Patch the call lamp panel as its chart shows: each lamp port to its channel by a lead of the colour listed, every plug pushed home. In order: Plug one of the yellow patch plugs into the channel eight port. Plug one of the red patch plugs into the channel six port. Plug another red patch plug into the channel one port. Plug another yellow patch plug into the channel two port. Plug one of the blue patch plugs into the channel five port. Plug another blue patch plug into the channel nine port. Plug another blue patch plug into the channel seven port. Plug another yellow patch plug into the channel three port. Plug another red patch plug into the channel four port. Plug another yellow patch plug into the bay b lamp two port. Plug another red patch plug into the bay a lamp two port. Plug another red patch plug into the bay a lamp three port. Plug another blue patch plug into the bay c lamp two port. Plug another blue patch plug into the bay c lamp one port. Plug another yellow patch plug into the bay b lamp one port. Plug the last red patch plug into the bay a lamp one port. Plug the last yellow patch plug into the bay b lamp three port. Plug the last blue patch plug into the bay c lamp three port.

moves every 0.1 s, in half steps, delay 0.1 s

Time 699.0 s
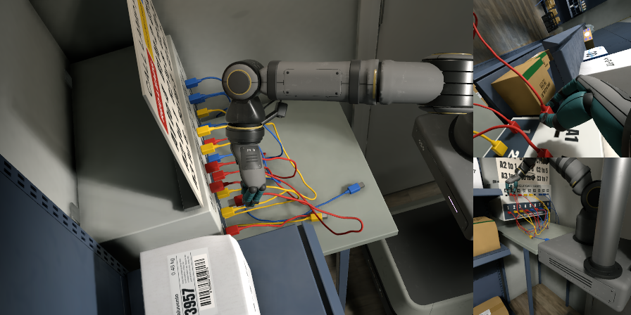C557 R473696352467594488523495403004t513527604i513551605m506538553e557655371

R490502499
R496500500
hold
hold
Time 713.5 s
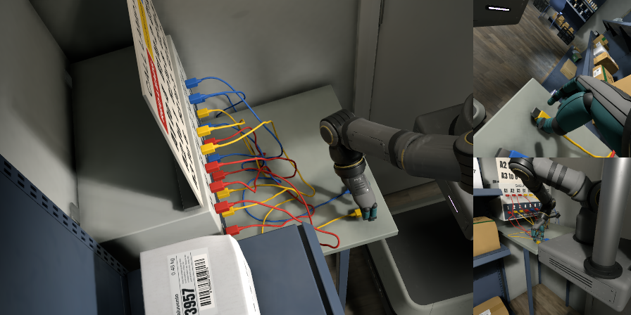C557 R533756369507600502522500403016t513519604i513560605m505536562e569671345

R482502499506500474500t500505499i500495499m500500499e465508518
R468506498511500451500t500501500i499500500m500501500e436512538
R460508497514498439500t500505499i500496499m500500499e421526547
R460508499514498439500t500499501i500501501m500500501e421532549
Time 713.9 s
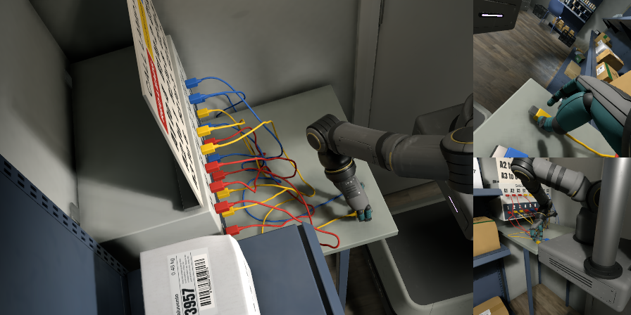C557 R531756368522597505523500403013t513522604i513558605m505537562e565672348

R466506498513498449500t500502500i500497500m499500500e433530546
R478502499510500465500t501507498i501492498m500500498
R488500501505500482500t500498500i500501500m500501500
Rm500500501
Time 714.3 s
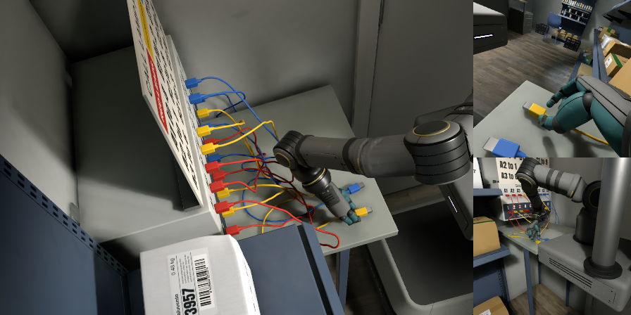C557 R526757368547587512523500403006t513526603i514553604m505536561e554677355

hold
hold
hold
R502506502
R506512502t500502500i500498500
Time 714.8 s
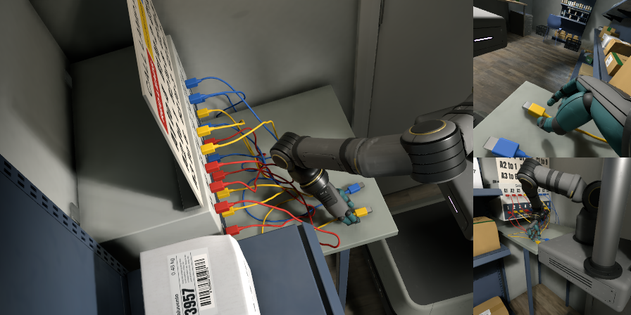C557 R526757368549587512523500403014t513521604i513558605m505536562e553677356

R508516503500502500500t500504500i500496500
R508516503i500496500
R506512504t500504500i500496500
Ri500495500
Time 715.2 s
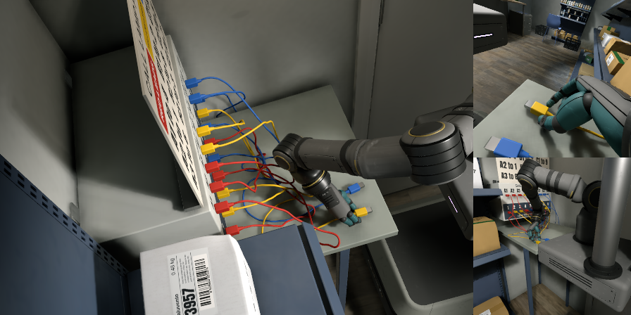C557 R527759369549586511523500403009t513524604i513554605m505536562e553678355

Rt500503500
Rt500503500i500495500
Rt500502500i500496499
Rt500507498i501492497m500500498
Rt501512496i502487495m500500497
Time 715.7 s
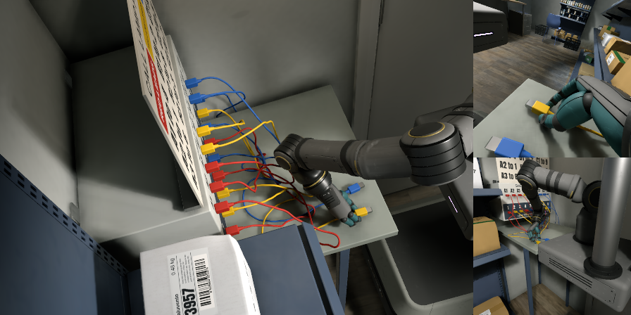C557 R528760369549587511523500403006t513526604i513551606m505536562e553678355

Rt501513496
R500498500t500510497i501491497m500500497
R500492500t500506499i501495499
R500482500m500500497
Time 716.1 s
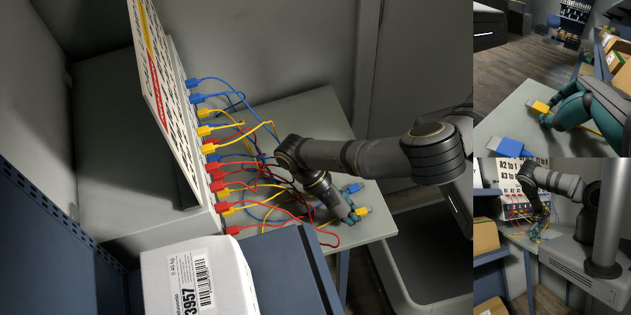C557 R528760369549587511523500403004t513526604i513550605m505537559e553678355

R496466502506506500500
R492452505514512499500m500500497
R484440505526522498500
R476434508536532496500i501493498
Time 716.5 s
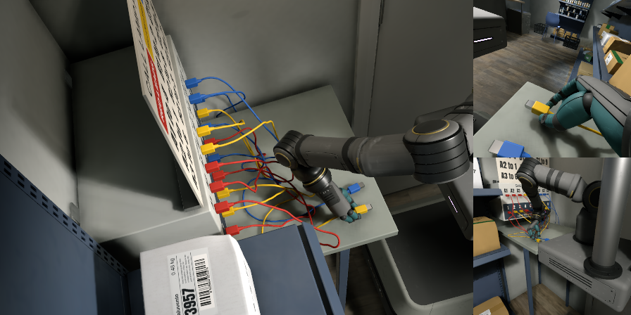C557 R527756369549586513520503402005t513526605i513551606m505537556e554676355

R469430510546544495500t501508497i501491497m500501499
R465430512552552497500t501509497i501490497m500501498
R461430513556558498500t501511497i501489496
R461430515556562500500t501512497i502488496
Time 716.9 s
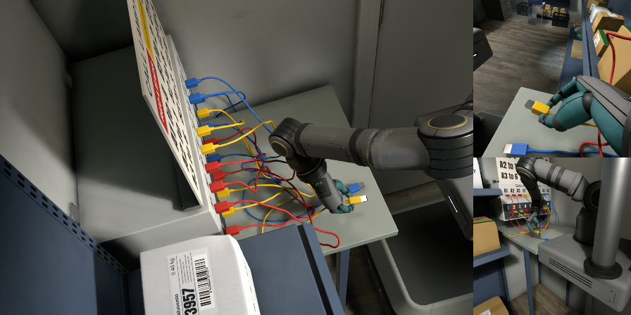C557 R523745370554581521501524403005t513526604i513550606m505538554e559671353

R461430517552566503500t501513496i502487495
R461430521551568507500
R460432525547568509500t502513496
R460436529545570511500t502509497i502491497m500500499e513504487
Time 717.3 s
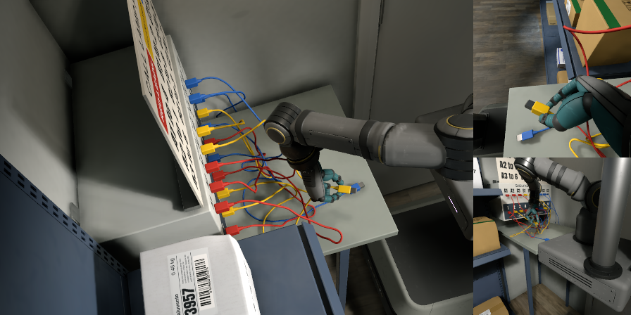C557 R517734373561575524469551420004t512527604i513550605m505538553e563669351

R458440533543570513500t501505498i501495498
R456442539541572515500m500500501
R457446545537572518500e502498500
R455446549533574520500t501506499e502490504
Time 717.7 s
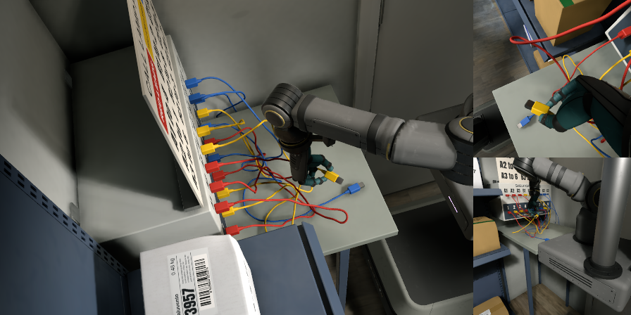C557 R511724377565574518440564451005t513526604i513551605m505538553e565669350

R455448551530574524500
R455448553528574526500
R457448551526574528500
R459448551524574531500
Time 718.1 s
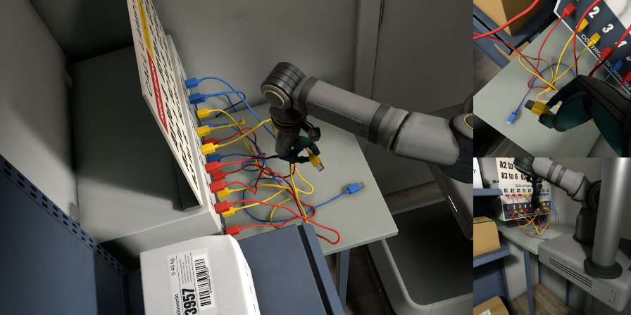C557 R504716385560580505421561490005t513526604i513551605m505538554e564668350

R459448551520574535500
R459446551518574537500
R459446551515572541500e504504496
R461448551513572541500i501493498e504504496
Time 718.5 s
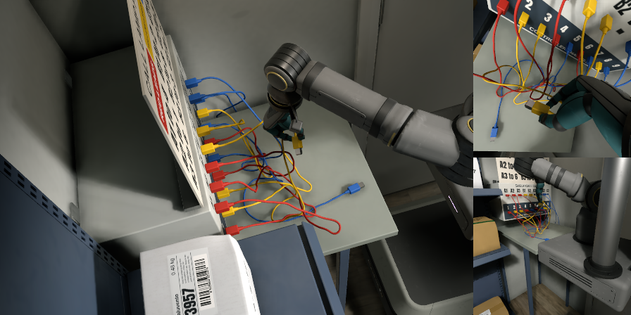C557 R497708392545589494416545530005t513526604i513551605m505538554e564670350

R461452549509570546500t502508498i501492498e504506494
R459456547507568548500t502509497i501490497e508500495
R453462541503566550500t502511497i502489497m500500499e508502493
R448468537501564552500t501512496i502488496e510500493
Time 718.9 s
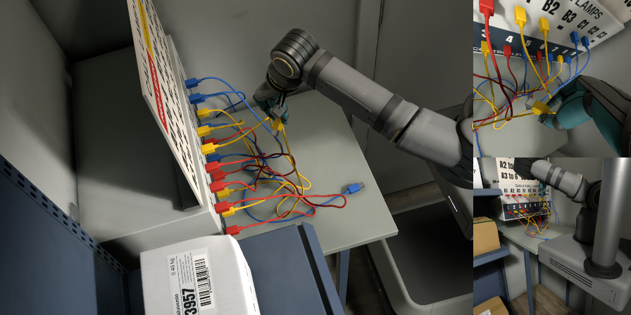C557 R490701399519597487426523563005t513527604i513551605m505538554e565670349

R442474532498564554500t501513496i502487495e505508492
R440480528496562556500e505508492
R436486526494558559500e503514492
R433490522494554557500e502512494
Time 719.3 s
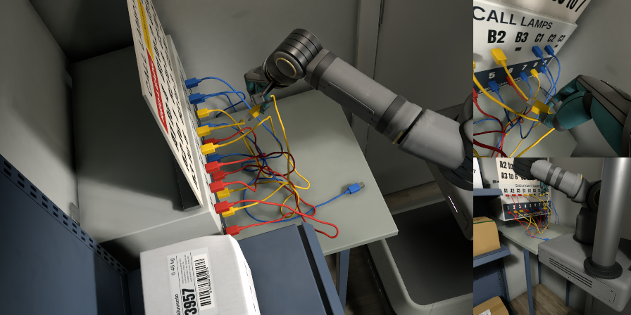C557 R481697404486598485449506586004t514527604i513550605m505538553e565671348

R431496517493544551500e496510498
R430502509495534540500e484510505
R432510500496522528500e477514510
R435516494e473510516
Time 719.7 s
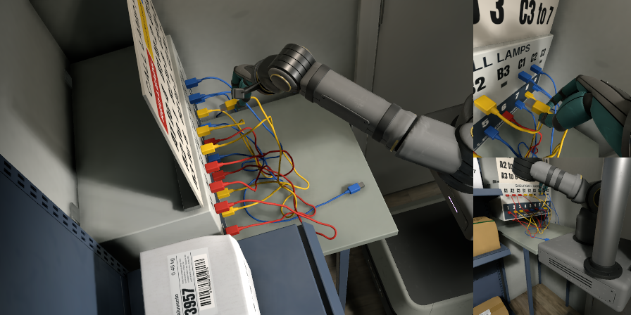C557 R469695407457590490472498596004t514527604i513550605m505538553e564672348

R447516491e475502518
R462510494e485496515
R478506497
Rt500511497i502489497
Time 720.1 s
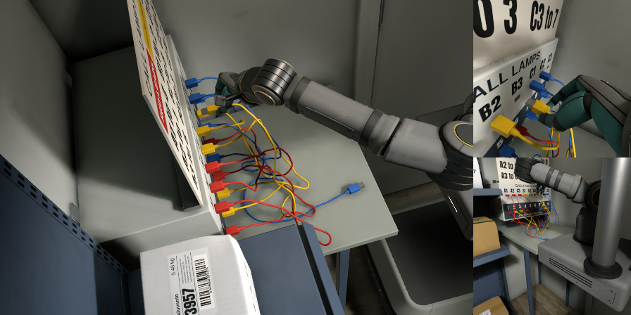C557 R460698406450586491477497597004t514527604i513550605m505538553e560673351

Rt500507498i501493498
Rt500505499i501494499
Ri501494498m500500501
hold
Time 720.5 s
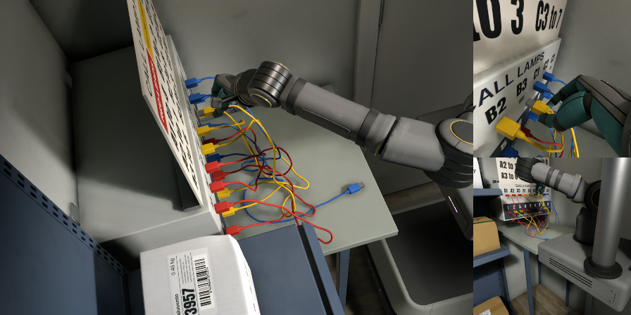C557 R459698406450586491477497597005t513527604i513551606m505538553e560673351

Rt500506498
hold
hold
R494496500497500490500
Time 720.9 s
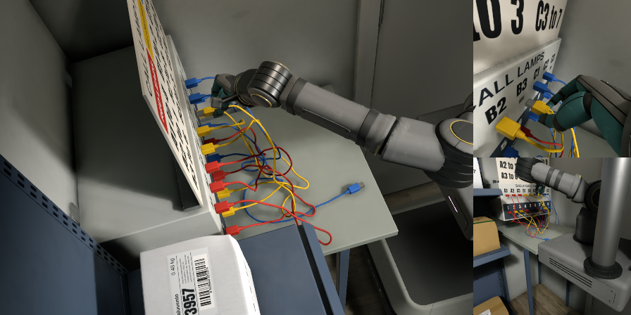C557 R459698406450586491477497597005t513526604i513551605m505538554e560673351

R490494501495500484500
R488494501495500484500
R488496501
R490498499498500494500
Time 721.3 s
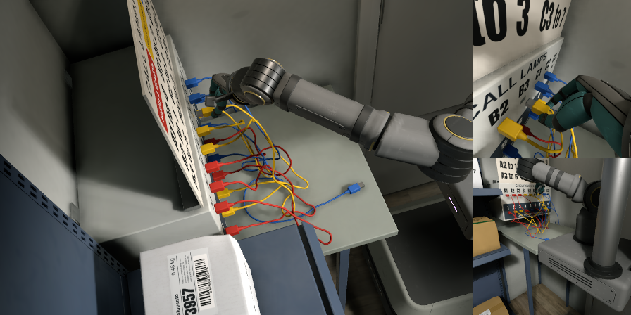C557 R458698406455589490477500597005t513526604i513551605m505538554e557672354

R488498499
R488500499
R488500499
R488500499
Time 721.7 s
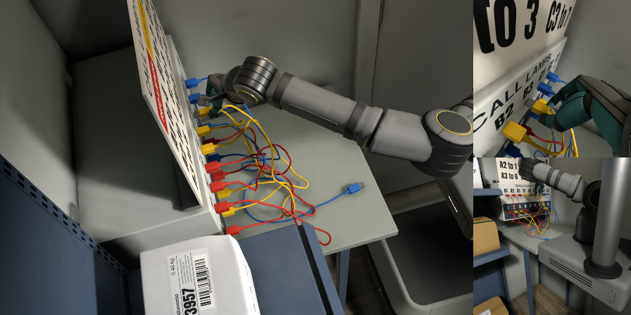C557 R456697406458590489477501597005t513526604i513551605m505538554e555672356

R488498499
hold
R492500499t501507498i501492498
Rt502508498i501491497
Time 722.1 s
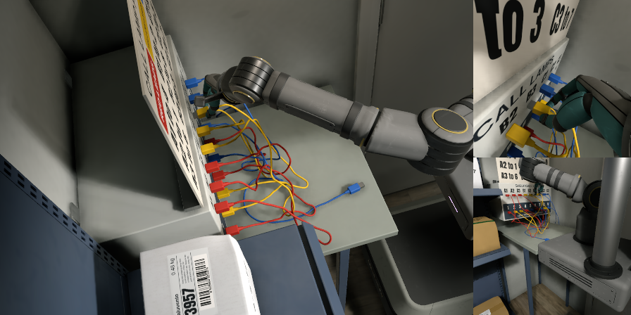C557 R455697405458590489477501597005t512527604i513551605m505538554e554672357

Rt503510498i502489497
Rt503511497i502488496m500500499
Rt503512496i502487495
Rt504516494i503483493
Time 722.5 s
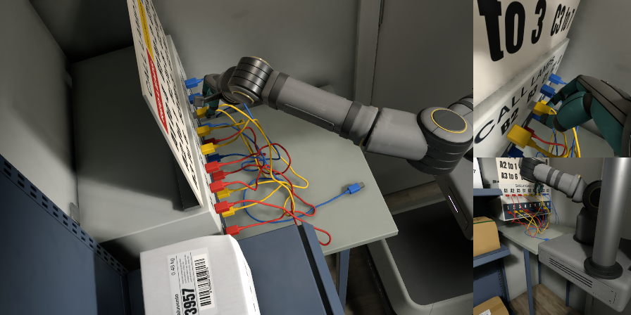C557 R454697405458590489477501597004t511527604i513551606m505538554e554673357

R496502498t506528487i506472485m500500501
R496502496t507536480i508465478
R493502492t507536479i508465477m501500500
R491502489i508464477m500500499
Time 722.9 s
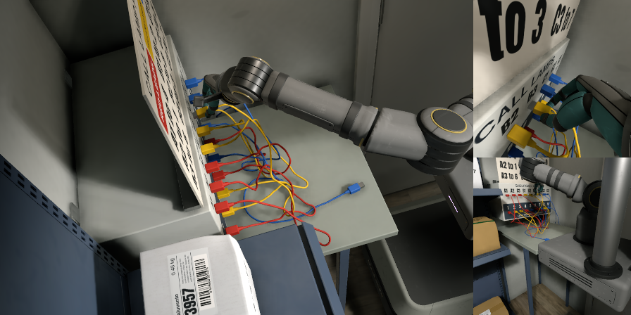C557 R454697405458590489477501597003t511528604i513550605m505538554e554673357

R487502487
R483502485
R481502483
R479502483
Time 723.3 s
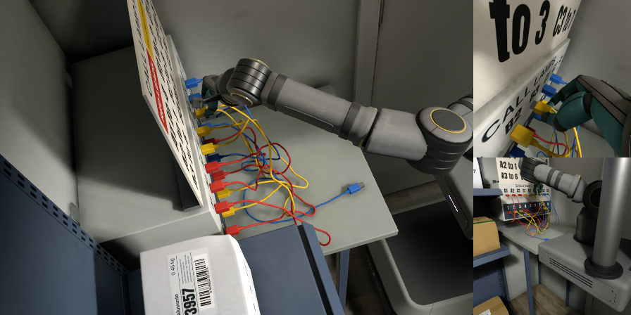C557 R454697405458590489478501598002t511530603i513551605m505538553e553673358

R477502483498496504500
R475504484t510533481i509463476
R477506487
R481504491
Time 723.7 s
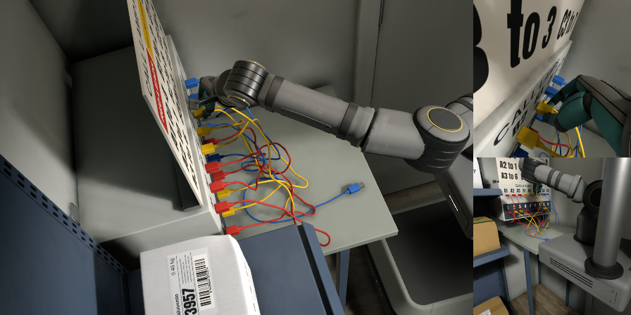C557 R452697404457590489478501598002t509530603i513552606m505538553e552674359

R483502491498498502500
hold
Rt509533481i509462475
hold
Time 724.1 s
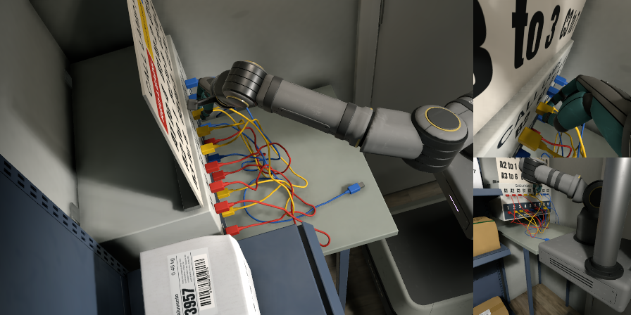C557 R451697404456589489478502598002t509530603i513552606m505538553e552674359

hold
R488502493t505518493i504478491
R492502495t501500500i500499500
R496502498t501499500i500501500
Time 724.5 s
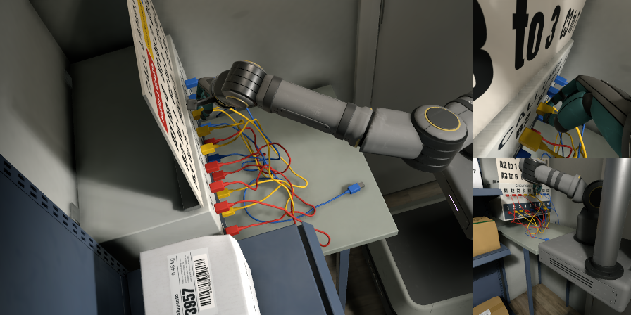C557 R451697404456589489478502598002t507530603i513552606m505538553e552674359

R500502504t502500500i500499500
R509500509t501500500i500499499
R511500509t501499500
R511498509t501493500i500505499m500500502
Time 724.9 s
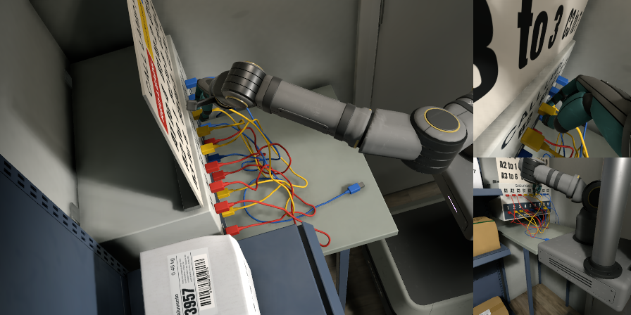C557 R451697404456589488477502597005t508528603i512554606m505538553e552673359

R510494507t502492500i500506499m500499504
R514486507t503493501i500504500
R522476507t503497501i500501500m500499506
R537464510502498498500t502500501m500500505
